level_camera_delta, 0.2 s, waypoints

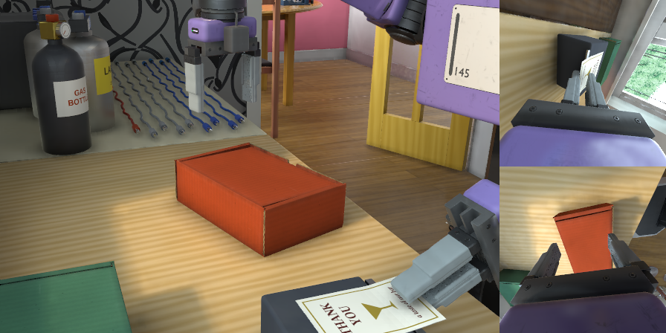R -40 217 863, 0 100 0, 80 0 60, 89. L 156 305 457, -82 50 -28, -47 -86 -16, 16. Base. Camera 1119, 0 36 93, 100 0 0

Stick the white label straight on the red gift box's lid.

R499501500500499500500 L500500500500500500484 B500500500
